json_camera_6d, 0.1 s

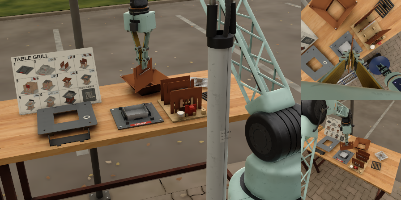R -35 -168 1774, 6 90 43, 86 17 -48, 2. Camera 852, -5 -90 -42
{"arm": {"position": [-0.035, -0.168, 1.774], "rotation": [0.504, -0.398, 0.766, 0.862, 0.173, -0.477], "gripper": 0.002}}

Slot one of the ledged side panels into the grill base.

{"arm": {"position": [-0.062, -0.157, 1.772], "rotation": [0.355, -0.421, 0.834, 0.933, 0.114, -0.340], "gripper": 0.000}}
